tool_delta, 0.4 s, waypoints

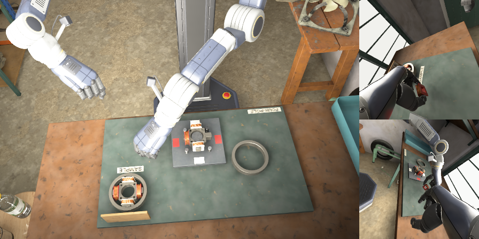R -289 686 525, 1 100 0, 90 0 -44, 27, tips 15 18 124, 14 76 125, 6 44 74, -10 40 66, -22 40 59. L -122 782 380, 0 100 0, 79 0 61, 15, tips 15 -26 124, 14 -69 125, 7 -44 66, -10 -41 59, -21 -40 53. Camera 1644, -4 85 52, 100 4 0

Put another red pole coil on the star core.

R500500500500500500499t500500500i500500500m500500500r500500500l500500500 L470568451500500458485t501479494i503521494m500499496r500499498l500499499
